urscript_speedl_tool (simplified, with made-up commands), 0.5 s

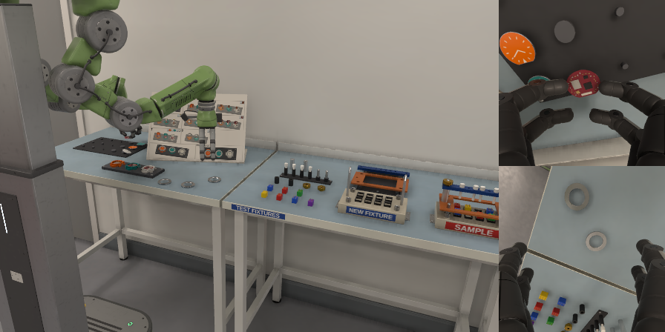R -145 477 1414, 0 100 0, -9 0 100, 126, tips 18 -74 147, 18 74 147, -18 74 147, -18 -74 147. L -548 568 1875, 14 98 16, -74 0 67, 32, tips 18 25 131, 18 -23 131, -18 -17 129, -18 17 129. Base. Camera 612, 0 36 93, 100 -1 0

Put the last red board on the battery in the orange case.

right: speedl(in_tool([0.000, -0.001, 0.000, 0.00, 0.00, 0.00]), a=5)
right: rq_move(0)
right: set_thumb([0.000, 0.000, 0.000])
right: set_index([0.000, 0.000, 0.000])
right: set_middle([0.000, 0.000, 0.000])
right: set_ring([0.000, 0.000, 0.000])
left: speedl(in_tool([0.148, -0.173, -0.048, -0.01, 0.02, 0.00]), a=5)
left: rq_move(221)
left: set_thumb([0.000, 0.002, 0.001])
left: set_index([0.000, -0.002, 0.001])
left: set_middle([0.000, -0.002, 0.002])
left: set_ring([0.000, 0.003, 0.002])
set_base([0.000, 0.000, 0.000])
